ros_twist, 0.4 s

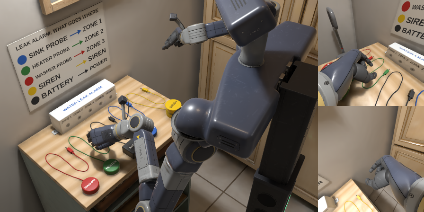R 497 -327 225, 65 19 -73, 28 -96 0, 12, tips 15 27 124, 15 65 125, 6 44 74, -10 40 66, -22 39 60. L 523 137 72, 60 -30 -74, -54 -84 -10, 12, tips 15 -27 125, 15 -65 126, 6 -44 74, -10 -40 66, -22 -39 60. Base. Camera -196 806 1072, 41 -62 -67, -85 -53 -2

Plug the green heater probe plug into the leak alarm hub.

right_twist: {linear: {x: -0.013, y: -0.074, z: -0.001}, angular: {x: 0.04, y: -0.04, z: -0.04}}
right_gripper: {position: 0.012}
right_thumb: {thumb_x: 0.000, thumb_y: 0.000, thumb_z: 0.000}
right_index: {index_x: 0.000, index_y: 0.000, index_z: 0.000}
right_middle: {middle_x: 0.000, middle_y: 0.000, middle_z: 0.000}
right_ring: {ring_x: 0.000, ring_y: 0.000, ring_z: 0.000}
right_little: {little_x: 0.000, little_y: 0.000, little_z: 0.000}
left_twist: {linear: {x: 0.029, y: -0.030, z: -0.048}, angular: {x: -0.12, y: -0.15, z: 0.12}}
left_gripper: {position: 0.012}
left_thumb: {thumb_x: 0.000, thumb_y: 0.000, thumb_z: 0.000}
left_index: {index_x: 0.000, index_y: 0.000, index_z: 0.000}
left_middle: {middle_x: 0.000, middle_y: 0.000, middle_z: 0.000}
left_ring: {ring_x: 0.000, ring_y: 0.000, ring_z: 0.000}
left_little: {little_x: 0.000, little_y: 0.000, little_z: 0.000}
cmd_vel: {linear: {x: 0.000, y: 0.000}, angular: {z: 0.000}}
